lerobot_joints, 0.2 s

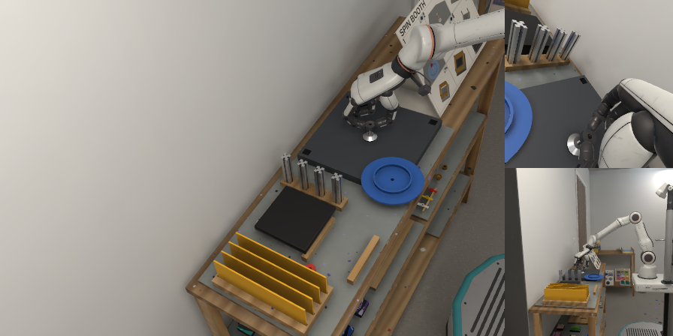R joints 5 12 111 32 37 -75, 642 44 75, 1 1 -100, 87 49 1, 10, tips 24 44 155, 25 87 156, 9 63 91, -14 59 82, -31 59 74. Torso joints 455. Base. Camera 158 1031 1159, 47 -48 -74, -81 -57 -15
{"j1.pos": 5.3, "j2.pos": 11.6, "j3.pos": 111.2, "j4.pos": 32.3, "j5.pos": 37.1, "j6.pos": -75.2, "grip.pos": 7, "thumb_x.pos": 24.3, "thumb_y.pos": 44.3, "thumb_z.pos": 154.5, "index_x.pos": 24.9, "index_y.pos": 87.5, "index_z.pos": 156.2, "middle_x.pos": 9.0, "middle_y.pos": 62.9, "middle_z.pos": 91.5, "ring_x.pos": -14.3, "ring_y.pos": 59.3, "ring_z.pos": 81.7, "little_x.pos": -30.9, "little_y.pos": 58.8, "little_z.pos": 74.1, "t1.pos": 455.0, "forward.pos": 0.0, "left.pos": 0.0, "turn_left.pos": 0.0}

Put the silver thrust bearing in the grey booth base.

{"j1.pos": 5.3, "j2.pos": 11.8, "j3.pos": 111.2, "j4.pos": 32.6, "j5.pos": 36.9, "j6.pos": -75.5, "grip.pos": 0, "thumb_x.pos": 24.5, "thumb_y.pos": 47.6, "thumb_z.pos": 153.2, "index_x.pos": 25.0, "index_y.pos": 84.9, "index_z.pos": 155.2, "middle_x.pos": 9.0, "middle_y.pos": 62.8, "middle_z.pos": 91.7, "ring_x.pos": -14.5, "ring_y.pos": 59.7, "ring_z.pos": 81.6, "little_x.pos": -30.3, "little_y.pos": 58.6, "little_z.pos": 74.2, "t1.pos": 455.0, "forward.pos": 0.0, "left.pos": -0.1, "turn_left.pos": 0.0}
